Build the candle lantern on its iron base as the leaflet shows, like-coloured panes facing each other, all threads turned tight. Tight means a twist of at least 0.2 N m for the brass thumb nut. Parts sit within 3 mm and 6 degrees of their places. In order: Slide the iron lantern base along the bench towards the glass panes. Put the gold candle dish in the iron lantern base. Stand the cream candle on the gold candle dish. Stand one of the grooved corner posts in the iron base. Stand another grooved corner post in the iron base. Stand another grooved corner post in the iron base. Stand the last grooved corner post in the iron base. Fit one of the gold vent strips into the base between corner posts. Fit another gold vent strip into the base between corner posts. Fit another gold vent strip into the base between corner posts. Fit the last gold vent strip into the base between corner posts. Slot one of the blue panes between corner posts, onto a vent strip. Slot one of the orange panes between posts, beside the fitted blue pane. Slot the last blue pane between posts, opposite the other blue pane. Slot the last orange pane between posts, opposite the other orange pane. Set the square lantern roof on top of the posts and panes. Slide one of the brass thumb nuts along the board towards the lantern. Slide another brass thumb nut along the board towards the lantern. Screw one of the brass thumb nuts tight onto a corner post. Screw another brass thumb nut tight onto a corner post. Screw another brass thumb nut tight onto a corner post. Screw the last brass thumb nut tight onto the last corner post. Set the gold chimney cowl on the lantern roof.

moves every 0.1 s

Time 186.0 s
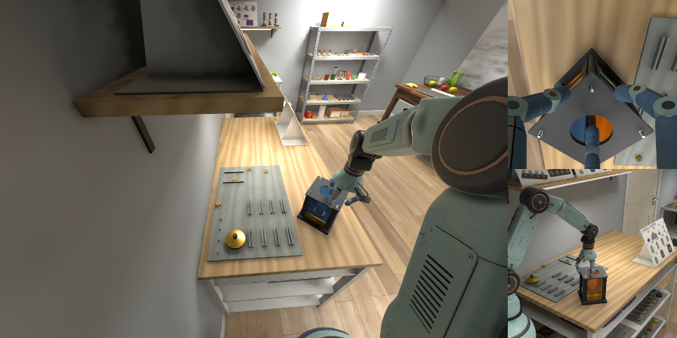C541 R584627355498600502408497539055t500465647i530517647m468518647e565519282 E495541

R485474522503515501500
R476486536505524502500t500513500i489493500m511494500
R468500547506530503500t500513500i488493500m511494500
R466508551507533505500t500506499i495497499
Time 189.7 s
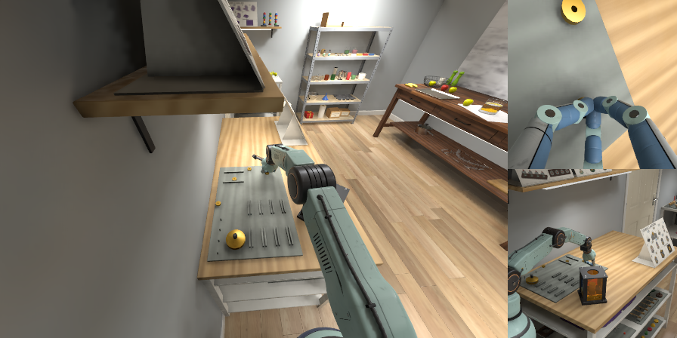C541 R524668440492587548578476557000t500494647i506505648m494505647e543580330 E495541

R504503479t500506497i490493494m509493495
R504503479t500507496i489493493m510493494
R505503479t500508496i488492492m511492493
R505503480t500509495i487491491m512491492
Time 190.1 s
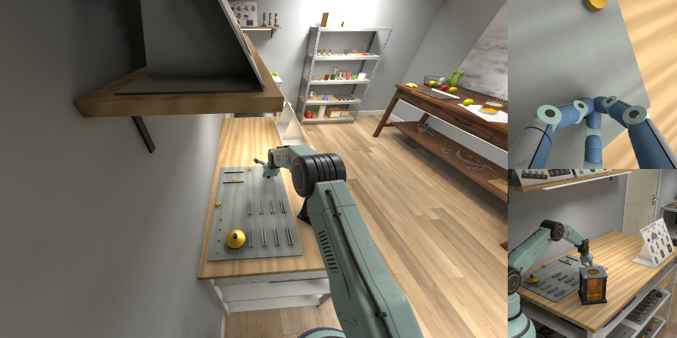C541 R526668431492587548578476557000t500495646i506505647m494505647e543569327 E495541

R505503480t500510495i486491491m513491492
R505503480t500510494i485490490m514490490
R505503480t500511494i484490489m515490490
R504503480t500512493i483489488m516489489
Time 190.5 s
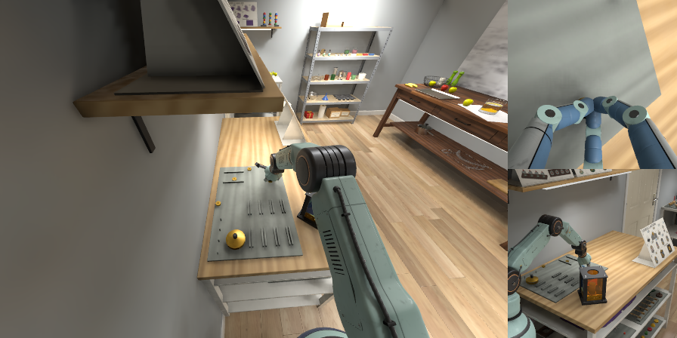C541 R528668423492587548578476557000t500495646i506504647m495505647e544562324 E495541

R504503480t500513493i482489487m517489488
R505503480t500513492i481488486m518488487
R505503481t500514492i480487486
R504503483t500515491i479487485m520487485
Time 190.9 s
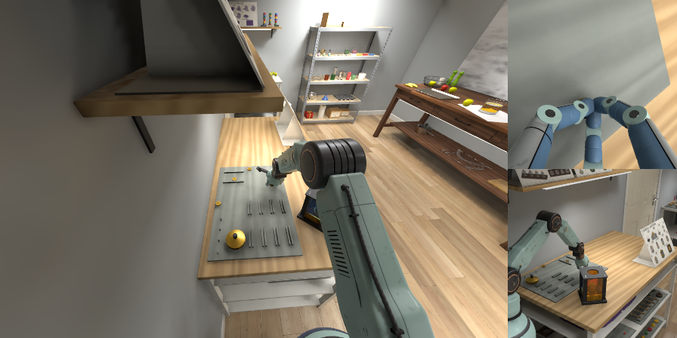C541 R529668415492587548578476557000t500495646i506504647m495505647e545556321 E495541

R502503489i478486484
Rt500516490i477486483m521486484
Rt500517490i477485482m522485483
Rt500518489i476485481m523485482
R501500499t500518488i475484479m524484480
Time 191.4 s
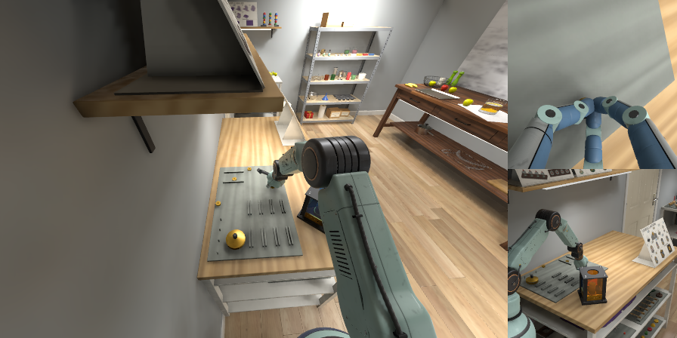C541 R530668413492587548578476557000t500496646i506504647m495505647e545554320 E495541

R501491499t500519488i474484479m525484480
R499478502m525484479
R490469511502499500500t500513491i481488485m518488485
R480468522504498501500t500500497i495496494m504496495
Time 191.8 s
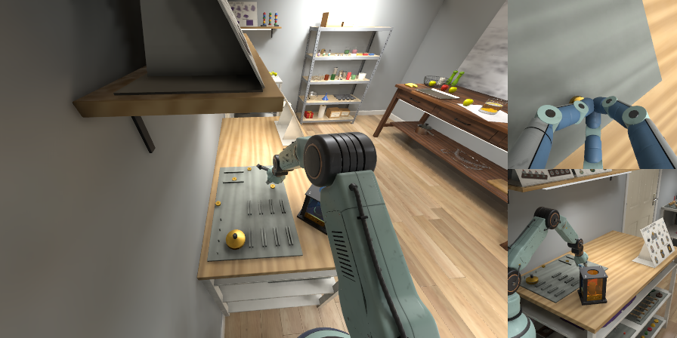C541 R528660415492587549578475558000t500495646i505504647m495504647e545551318 E495541

R470477534505497502500t500492500i506502499m494502499
R462487542506496502500t500492501i507504500m493504501
R459495545508496502500
R458499546509496502500t500503501i497499501m502499501
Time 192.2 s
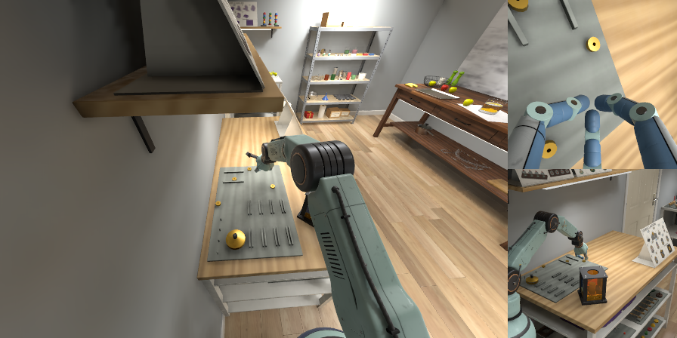C541 R513653432487582555576472559010t500487646i511506646m489507646e539560322 E495541

R462504542508496502500i497498500
R466509538507497502500t500506500i496498500
R477514527506498501500t500506500i495497500m505497500
R487516514m504497500
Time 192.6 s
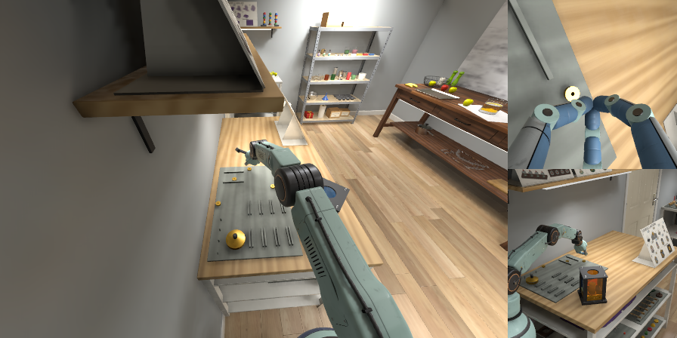C541 R499656447483577562574468560001t500492647i508505647m492505647e533582328 E495541

R494510506502499501500t500502499i497498499m503498499
Rt500506497i494496496m506496496
Rt500507497i494496496m507496496
hold
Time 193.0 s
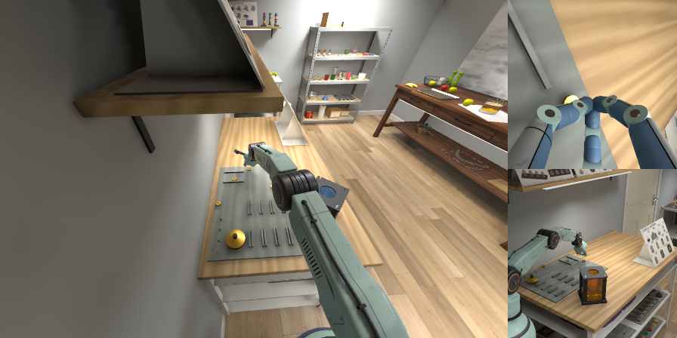C541 R497659449482576563573468560000t500494648i507504647m494504647e532586329 E495541

hold
Ri494496497
R500505500
R500514500501500500500
R500519501
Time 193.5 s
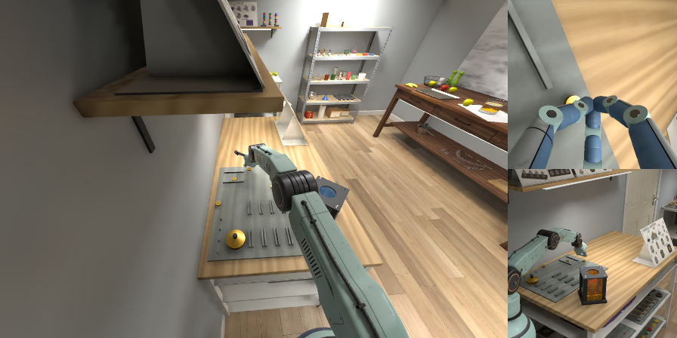C541 R498662449482575563573468560000t500494648i507504647m494505647e532588330 E495541

R500517501
R500514501t500505497i494496497m506496497
R500512500501501500500
R500509500
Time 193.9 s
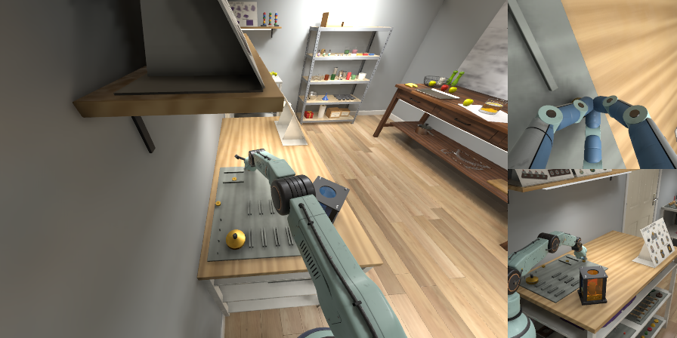C541 R498668449482575564574467559000t500494647i507504648m494505648e532592330 E495541

hold
R501503496i495497497
R504503489t500515491i481489486m519489486
R506503483t500525482i469482472m531481472
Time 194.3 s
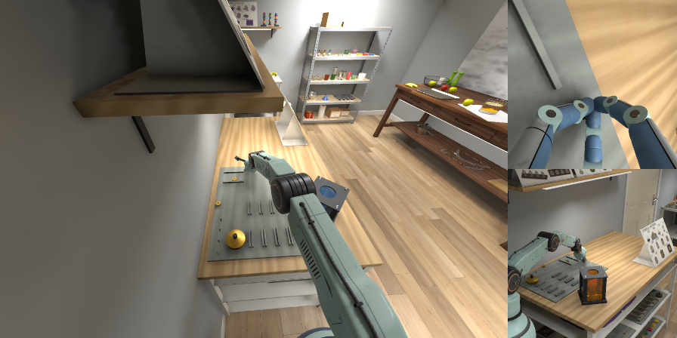C541 R498669447482574564574467559000t500495647i506505647m494505647e532588330 E495541

R507502480t500531477i464478463m536477463
R507501480m536478463
R507501480
R507501481t500529478i465478464m535478464
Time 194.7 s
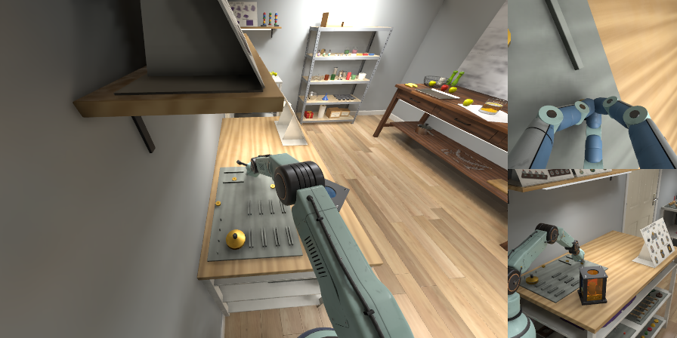C541 R501669439482574564574467559000t500497646i505505646m495505647e533576327 E495541

R507501481
R507501481
R507501481
R507501481
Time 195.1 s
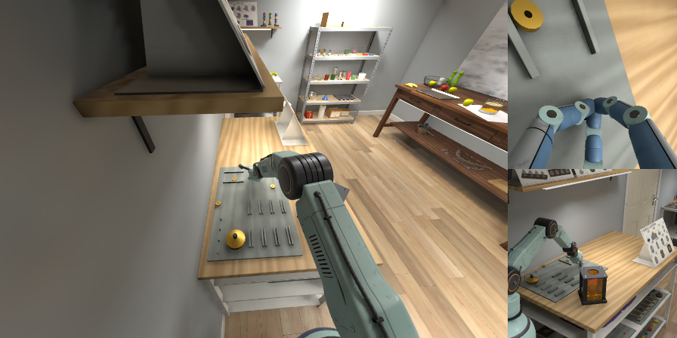C541 R504669431482574564574467559000t500497646i505505646m495505647e534568325 E495541

R506501483t500526480i467480468m533479468
R503501488t500521485i473484476m527483476
R501501495499500499500t500514490i480488484m520487484
Rt500508494i488493491m512492491
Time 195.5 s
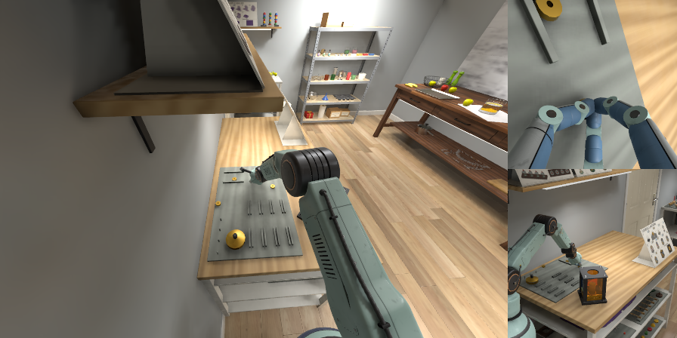C541 R506669426482575564574467559000t500496646i505505647m495505647e535564323 E495541

Rt500509494i487492490m514491490
R499501499500500500500t500521486i474484477m526484477
Rt500529478i465479465m535479464
hold
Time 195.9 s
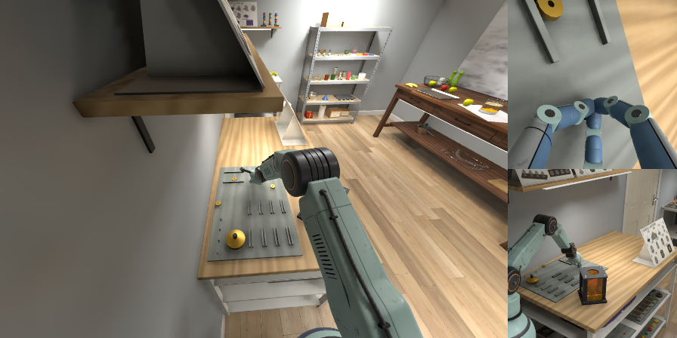C541 R506669425482575564573467560000t500497645i505505646m495505646e535564323 E495541

Rm534478465
R501500499496500499500t500528479
R501499497491500498500i465478466m535477465
R501499493488500497500
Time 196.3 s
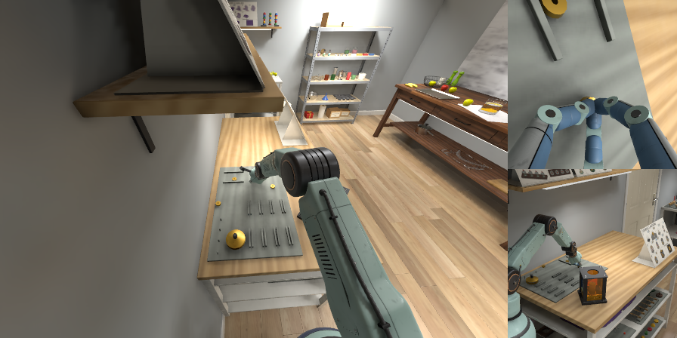C541 R506669424484581557573471562000t500497645i505505646m495505646e535564323 E495541

R503499489487500497500
R504500487489500497500t500526482i468480470m532479469
R505500487491500497500t500523485i472482475m528482475
R505499486493500498500t500526482i469481471m531480471
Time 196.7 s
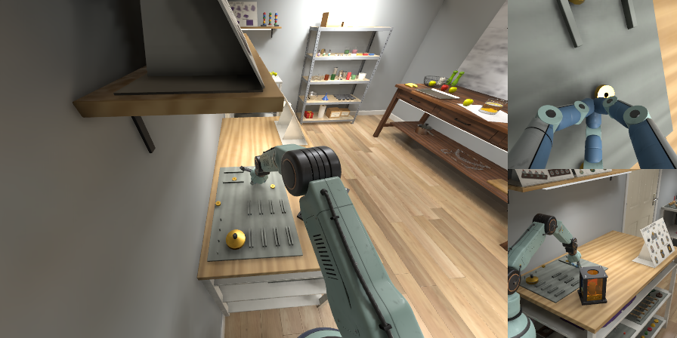C541 R508669418487589544572477566000t500496646i505504646m495505646e535563323 E495541

R505499485494500498500t500528479i466479467m534479466
R505499485494500498500t500530478i465478465m535478464
R504500485495500499500
R504500486496500499500
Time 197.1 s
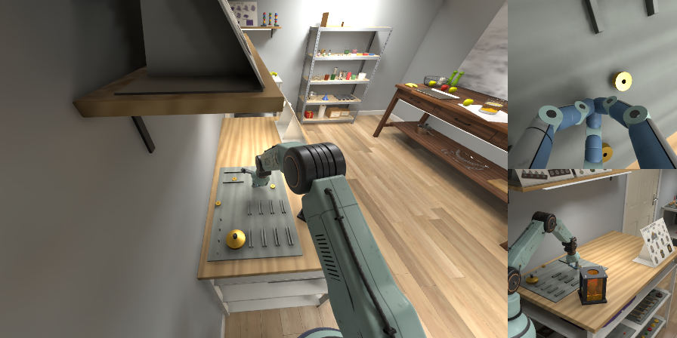C541 R510669411489592537571481568000t500496646i505504646m495505646e536559321 E495541

R505500487496500499500t500524483i471482473m529481473
R503500490497500499500t500518488i477486481m523486481
R501500495t500511493i484491489m515490489
R500500499499500500500t500504497i493496495m507495495
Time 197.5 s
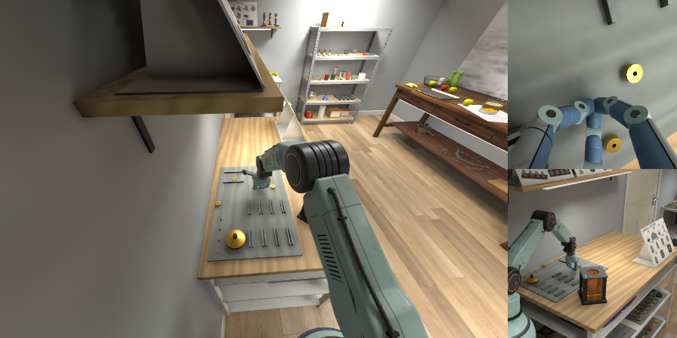C541 R511669408490593534571483568000t500495646i506505647m495505647e536557320 E495541

Rt500501498i497498498m503498498
hold
R500495502i496498498
R499488505
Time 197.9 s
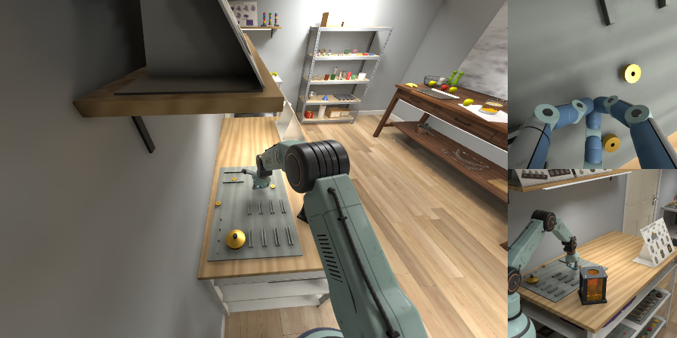C541 R511667408490594534571483568000t500494646i507505647m494505647e536557320 E495541

R496487515498500499500
R493492527496500498500
R491497535495500498500
R491498537495500498500
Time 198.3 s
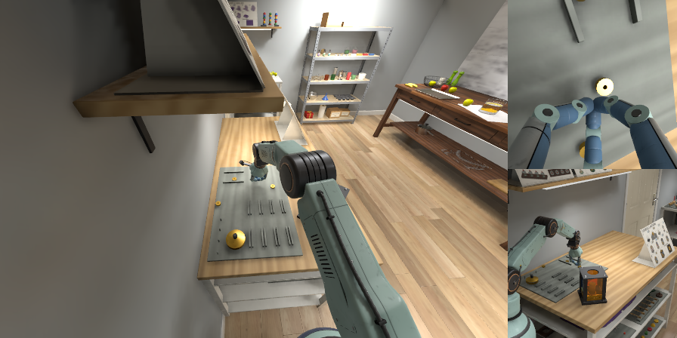C541 R508664420492596528571486569000t500494646i507505647m494505647e535567324 E495541

R493502529496500499500
R495508519498500499500
R498511510
R499512504t500503499
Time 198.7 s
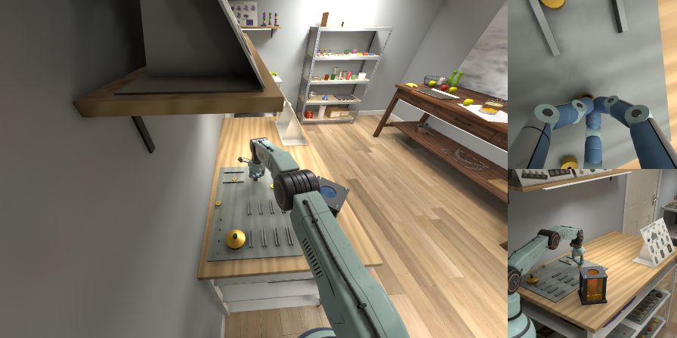C541 R507667427494597524570487570000t500494646i507505647m494505647e533587330 E495541

R500508501
R500503500
R501502496t500510495i488493493m512493493
R503502490t500521487i475485480m525485480
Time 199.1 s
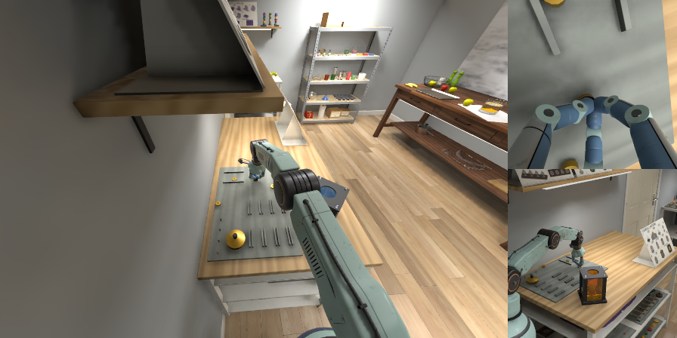C541 R507669426494597525570486570000t500495646i507505647m495506646e533586330 E495541

R504502484t500530478i464479465m535479465
R505501482i464479464m534478465
R505501482t500526481i467481469m531479470
R505501483t500520487i473484478m525482479
